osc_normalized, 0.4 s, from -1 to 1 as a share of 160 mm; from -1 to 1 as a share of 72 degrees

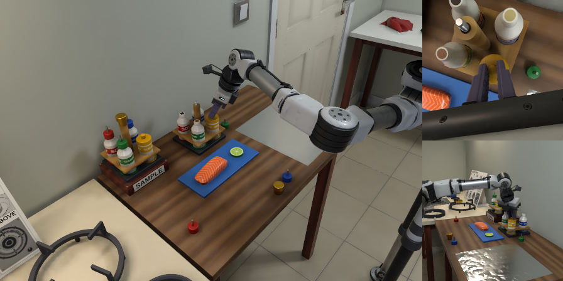R 806 250 112, 40 18 -90, 41 -91 0, 13. Base. Camera 207 989 735, 50 -61 -62, -79 -61 -5

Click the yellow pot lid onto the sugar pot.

[0.001, 0.001, 0.000, -0.003, 0.002, 0.000, 0.56, 0.000, 0.000, 0.000]
